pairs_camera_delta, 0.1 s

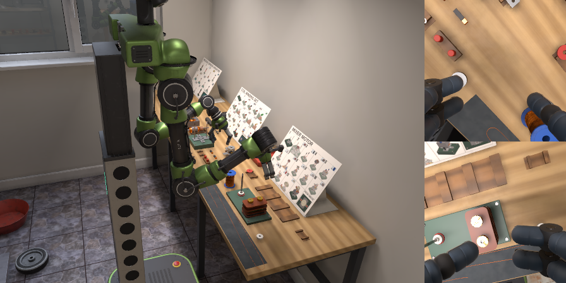R 231 136 1500, 22 81 55, 16 52 -84, 28, tips 0 -23 129, 12 22 131, -12 22 130. L 45 -3 1913, 6 81 59, 90 21 -38, 62, tips 0 40 145, 12 -39 146, -12 -38 147. Base. Camera 1074, 3 -88 -47

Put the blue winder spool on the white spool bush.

R: position x=+29 y=+11 z=-63 rotation rx=+0.1 ry=+8.8 rz=-0.6 grip=+1 thumb thumb_x=+0 thumb_y=+0 thumb_z=+0 index index_x=+0 index_y=+0 index_z=+0 middle middle_x=+0 middle_y=+0 middle_z=+0 | L: position x=+22 y=+54 z=-41 rotation rx=-3.2 ry=+0.1 rz=+1.9 grip=+1 thumb thumb_x=+0 thumb_y=+0 thumb_z=+0 index index_x=+0 index_y=+0 index_z=+0 middle middle_x=+0 middle_y=+0 middle_z=+0 | base forward=+0 left=+0 turn_left=+0.0
